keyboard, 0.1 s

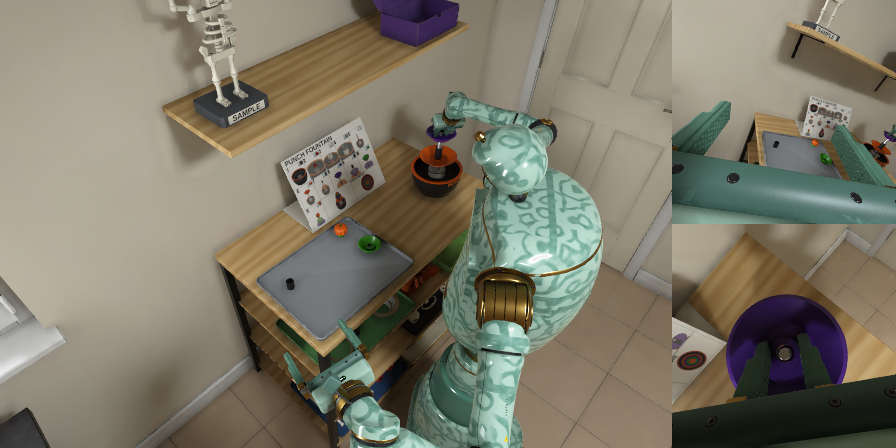R 362 1027 1543, -10 86 50, 99 3 15, 30. L -73 790 486, -49 7 87, 86 -16 49, 110. Base. Camera 1289, -3 70 72, 100 4 0

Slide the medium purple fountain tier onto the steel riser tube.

R> f1 x8
